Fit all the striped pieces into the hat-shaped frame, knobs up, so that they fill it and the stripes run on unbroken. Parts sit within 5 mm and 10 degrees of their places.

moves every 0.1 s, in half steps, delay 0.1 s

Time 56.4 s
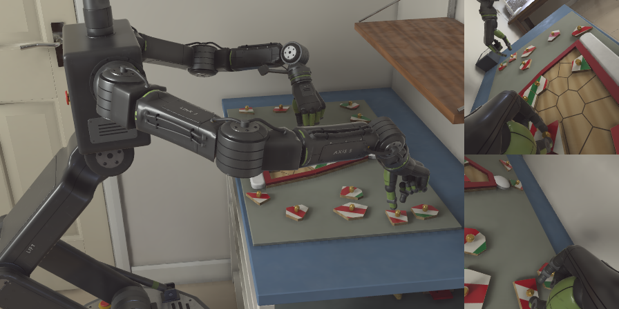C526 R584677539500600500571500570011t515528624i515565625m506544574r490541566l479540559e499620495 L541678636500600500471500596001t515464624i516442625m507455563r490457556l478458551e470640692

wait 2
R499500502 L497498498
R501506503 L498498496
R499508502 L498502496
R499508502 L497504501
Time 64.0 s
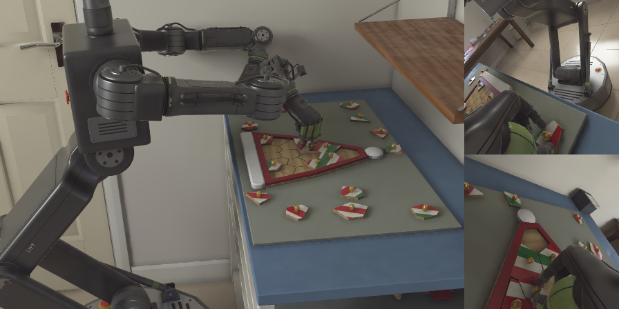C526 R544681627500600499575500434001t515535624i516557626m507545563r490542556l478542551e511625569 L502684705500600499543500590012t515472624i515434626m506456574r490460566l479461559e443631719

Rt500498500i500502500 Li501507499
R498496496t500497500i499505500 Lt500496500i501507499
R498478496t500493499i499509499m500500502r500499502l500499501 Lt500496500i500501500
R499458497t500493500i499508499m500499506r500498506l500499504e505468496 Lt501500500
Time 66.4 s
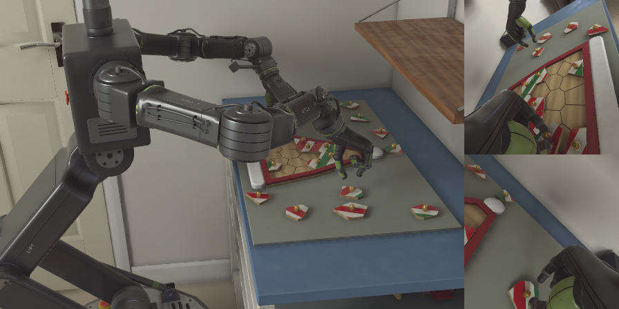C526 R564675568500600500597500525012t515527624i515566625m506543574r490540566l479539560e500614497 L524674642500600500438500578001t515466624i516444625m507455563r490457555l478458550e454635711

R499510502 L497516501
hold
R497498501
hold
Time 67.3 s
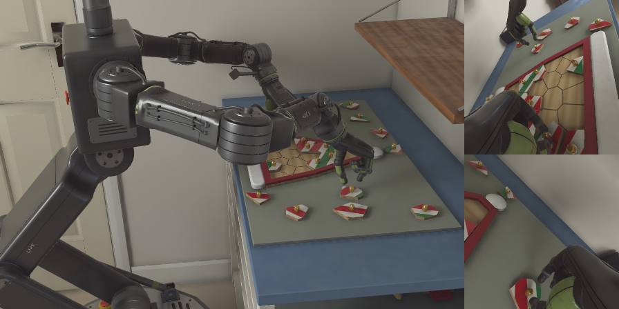C526 R564677567500600500597500526012t515527624i515566625m506543574r490540566l479539560e500615497 L524678641500600500437500578001t515466624i516444625m507455563r490457555l478458550e453636711

hold
hold
L499500497
R500502500 L499500494
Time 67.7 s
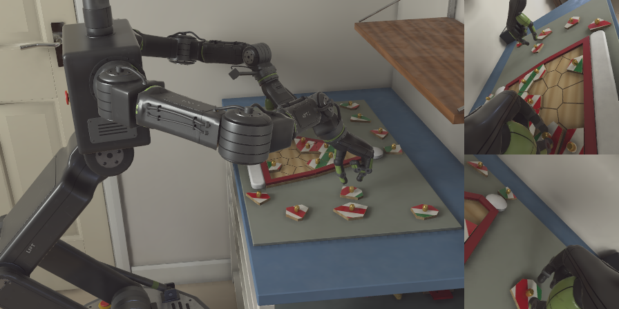C526 R564677568500600500597500526012t515527624i515566625m506543574r490540566l479539560e500615497 L524678641500600500437500578001t515466624i516444625m507455563r490457555l478458550e453636711

R500506500 L499502494
R497508501 L499502497
R497508501 L498504499
R497508501 L497504501
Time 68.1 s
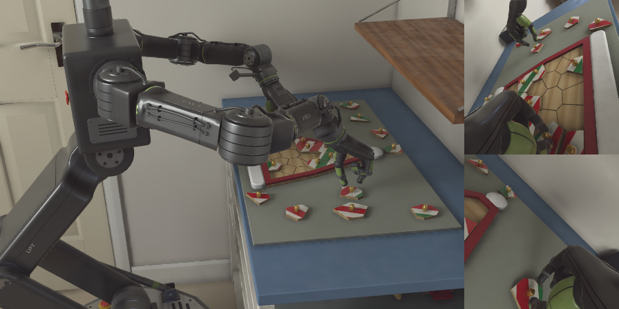C526 R564679568500600500597500525012t515527624i515566625m506543574r490540566l479539560e500616497 L524679640500600500437500578001t515466624i516444625m507455563r490457555l478458550e453637710

R497508501 L497506501
R499508502 L499506502
R499506502 L499504502
R498506499 L496504502
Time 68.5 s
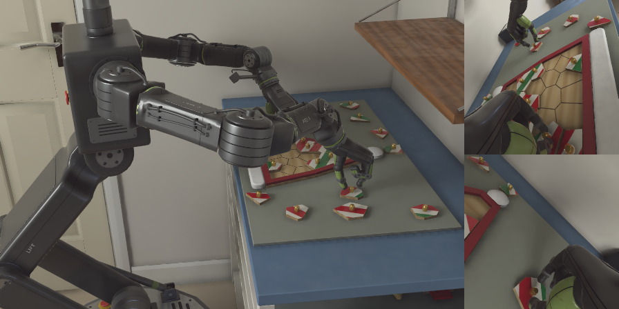C526 R564681568500600500597500526012t515527624i515566625m506543574r490540566l479539560e501617497 L524680641500600500437500578001t515466624i516444625m507455563r490457555l478458550e453637710

R498506499 L495504504e498496503
R498506499
R497504501
hold
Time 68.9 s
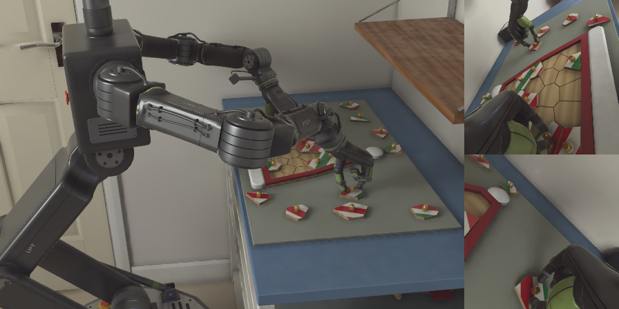C526 R564683568500600500597500526012t515527624i515566625m506543574r490540566l479539560e501617498 L524681641500600500437500578001t515466624i516444625m507455563r490457555l478458550e453637711

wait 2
Rt500504500i500496500 L497500501t500493498i501507498
Lt500499500i500501500
Rt500504500i500496500 Lt500502500i500498500
Rt500504500i500495500 L500496500t500504500i499496500
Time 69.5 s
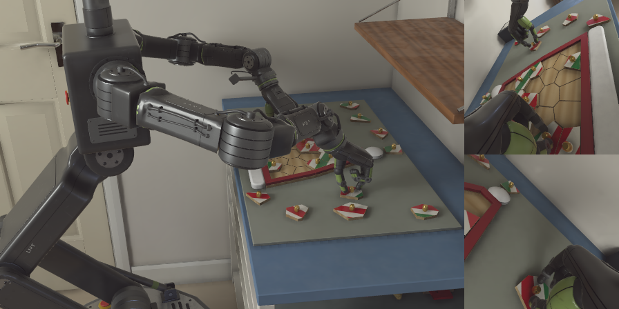C526 R564683568500600500597500526008t515530624i515564625m506543574r490540566l479539560e501618498 L524682641500600500437500578002t515466624i516443626m507455563r490457555l478458550e453637711

Rt500504500 L500478500t500506500i499492500m500500502r500501502l500501501
Rt500504500i500495500 L499456502500498500500t500506500m500502506r501504504l501503503
Rt500504500i500495500 L497454508500492500500t500502500m500501504r500501505l500502504
R497492501t500502499i500497499 L498468518500482500500m500501507r500501503l501501506
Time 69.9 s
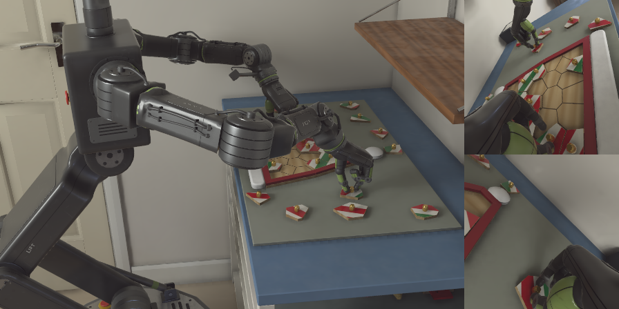C526 R564683568500600500597500526003t515534624i516559626m506544574r490540566l479539560e501618498 L524677641500600500436500577011t515472624i515436626m507455565r490459557l478459552e453635711

R499470502t501507498i501492497m500500498r500500499l500500498 L502482534500466500500r500499505
R498446503t501513496i502487495m500500497r500500497l500500497 L504492550500452500500m499500505l501500504
R491448511500498500500t501514495m500500497l501500497 L504498564500438500500
R481464521500496500500t502515495i503487495m500500497r500500497l501500497e506480506 L504500572500430500500m500500502r500500502
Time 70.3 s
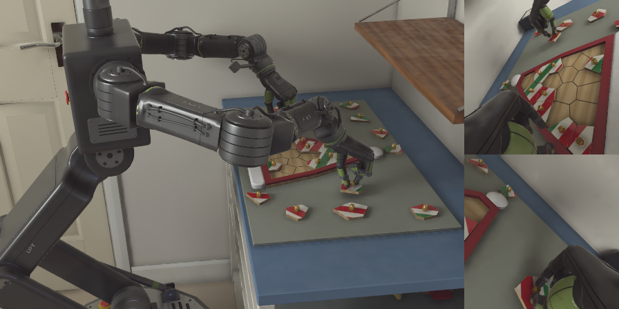C526 R564678568500600500597500526001t515535624i516557625m506544572r490540564l479539558e500616497 L525673648500600500420500560012t515472624i515434626m507456572r490459563l479460558e450633714

R466482545500492500500i502486495m500500497r500500497 L504500574500426500500
R452492564500488500500m500500497l500500498 L504500574500426500500m500500501l500501501
R439498584500484500500m500500497r500500497l500500498 L506498575500426500500r500501501
R433498593500484500500 L506496573502426501500
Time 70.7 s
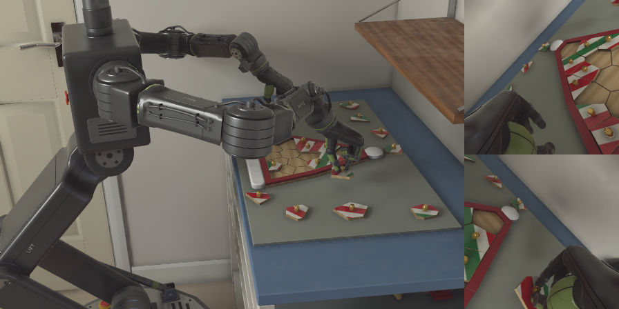C526 R557673577500600500595500531000t515535624i516557625m506544569r490540561l479539555e502613500 L526673664500600500401500511012t515472624i515434626m506457574r490459565l479461559e444634717

R428498597500484500500m500500497r500501497l500501498e532502557 L506498573502428501500e507498497
R425498597500482500500e533500564 L506500573500426500500e514498493
R428498597500482500500m500500497l500501498e531502570 L506498573500426500500e514500493
R429498595500484500500r499501499l500501499e529506581 L505498570502426501500
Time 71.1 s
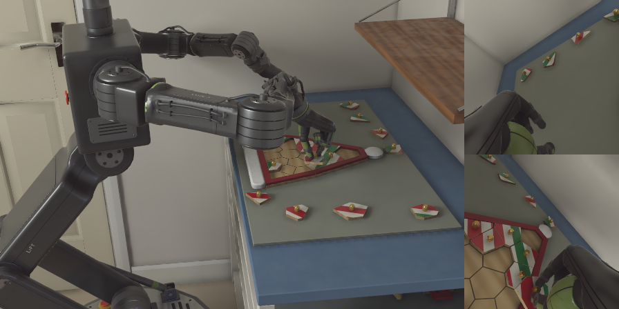C526 R543673597500600500590500543000t515535624i516557625m506544566r491541558l479540553e509614511 L528673680500600500409500458012t515472624i515434626m506457574r490460566l479461560e444634717

R429498595500484500500e526506586 L507498571502428501500
R429498595502482501500m500501499r499501499l500501499e521504585 L507498571502428501500
R436498585502484501500 L505498563502434501500
R443498573500488500500 L503498554502444501500
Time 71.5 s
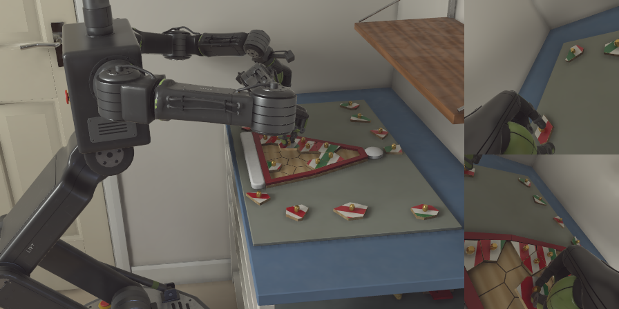C526 R528673618500600500584500554000t515535624i516557625m506544564r490542557l478541551e514615529 L530673696500600500444499417012t515472624i515434626m506457574r490460566l479461560e449634714

R460504551500490500500 L502504537501460498500
R476512530 L500510522501476498500
R488520511 L499514509502488501500
R494522501 L500516500
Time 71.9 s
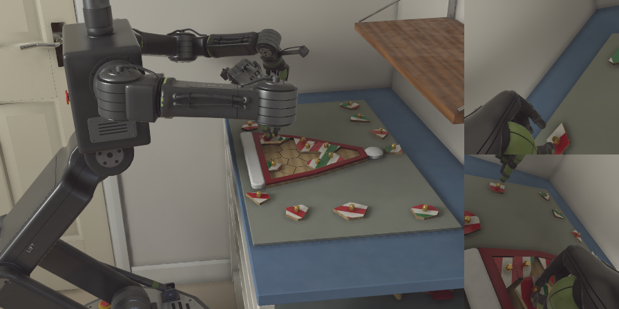C526 R519675630500600499580500560001t515535624i516557625m506545563r490542556l478541551e516617541 L531675705500600500473500404012t515472624i515434626m506457574r490460566l479461560e453635711

R499514497
R499504497
hold
hold
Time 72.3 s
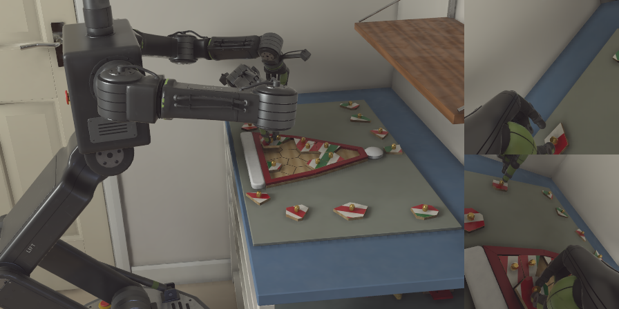C526 R519678631500600500580500560001t515535624i516557625m506545563r490542556l478541551e516619542 L531677705499600500475500403012t515472624i515434626m506457574r490460566l479461560e453636711

hold
R499498497
R500498496 L499498494
hold
hold
L499496497
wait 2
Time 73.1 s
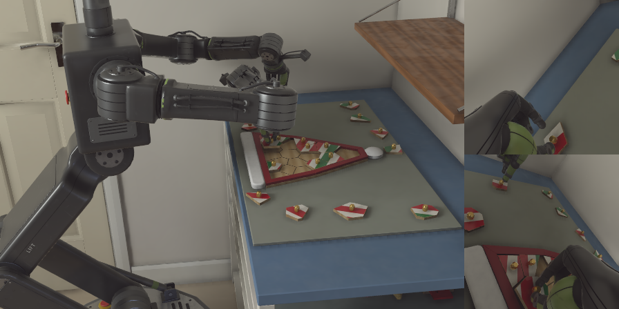C526 R519678631500600500580500560001t515535624i516557625m506545563r490542556l478541551e516619541 L531677705499600500474500403012t515472624i515434626m506457574r490460566l479461560e453636711

R499500497501508498500 L497500498
R501500498501516498500 L497504498
R499502497500512500500 L496508500
R498504499 L497508498
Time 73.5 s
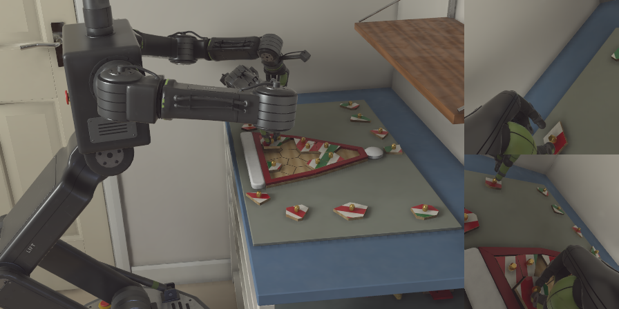C526 R519678631500600500584500555001t515535624i516557625m506545563r490542556l478541551e515620542 L531678705499600500474500403012t515472624i515434626m506457574r490460566l479461560e453636711

R498506499500502500500 L497506498
R498504499 L499506497
R499504497t503514495r500501499 L499508497
R499504497 L499508497
